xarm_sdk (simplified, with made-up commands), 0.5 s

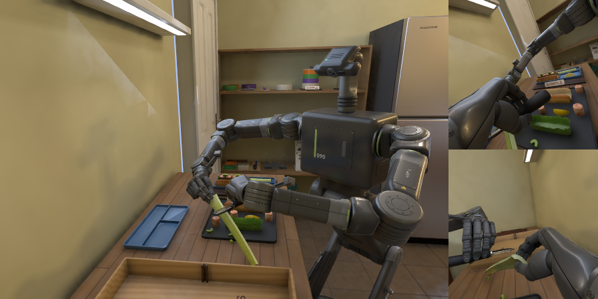R 479 -193 1001, 6 87 -49, 86 21 47, 7, tips 15 32 125, 23 55 125, 6 55 126, -10 43 56, -22 42 51. L 415 -89 1016, -38 -45 -81, 15 83 -53, 19, tips 16 -30 124, 21 -65 126, 4 -64 125, -12 -62 122, -24 -49 104. Base. Camera 967 535 1404, -58 -77 -26, -79 61 -2
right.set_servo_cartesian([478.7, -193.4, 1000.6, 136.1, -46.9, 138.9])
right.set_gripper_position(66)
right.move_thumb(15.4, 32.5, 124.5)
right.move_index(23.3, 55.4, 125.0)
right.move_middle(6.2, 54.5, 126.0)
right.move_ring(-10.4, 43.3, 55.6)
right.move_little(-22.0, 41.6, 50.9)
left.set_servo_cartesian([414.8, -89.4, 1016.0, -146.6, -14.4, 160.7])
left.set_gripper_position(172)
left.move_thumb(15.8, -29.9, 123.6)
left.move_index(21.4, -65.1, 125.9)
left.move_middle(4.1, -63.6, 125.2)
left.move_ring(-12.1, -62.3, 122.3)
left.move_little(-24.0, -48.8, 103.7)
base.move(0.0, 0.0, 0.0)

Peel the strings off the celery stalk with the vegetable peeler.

right.set_servo_cartesian([478.3, -193.2, 999.5, 129.9, -40.4, 147.5])
right.set_gripper_position(0)
right.move_thumb(16.2, 43.6, 121.5)
right.move_index(22.8, 49.8, 122.7)
right.move_middle(5.9, 49.9, 123.8)
right.move_ring(-10.7, 43.6, 55.4)
right.move_little(-21.5, 41.6, 50.9)
left.set_servo_cartesian([408.0, -148.3, 1030.1, -146.2, -14.7, 160.1])
left.set_gripper_position(43)
left.move_thumb(15.8, -56.9, 112.7)
left.move_index(20.3, -52.7, 121.9)
left.move_middle(4.0, -55.7, 122.1)
left.move_ring(-11.5, -56.4, 120.4)
base.move(0.1, 0.0, 0.0)
